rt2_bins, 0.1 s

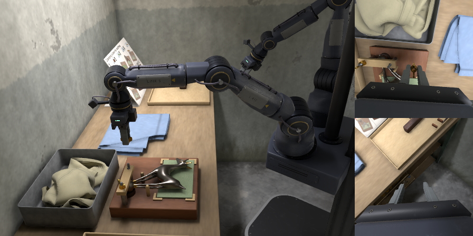R 451 -106 157, 52 10 -85, -5 -99 -14, 50. L 462 637 168, -1 -1 -100, 59 -81 0, 17. Base. Camera -260 1171 731, 59 -65 -49, -76 -65 -5

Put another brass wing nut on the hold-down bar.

0 127 128 128 128 128 128 139 128 128 128 128 128 128 255 120 139 128
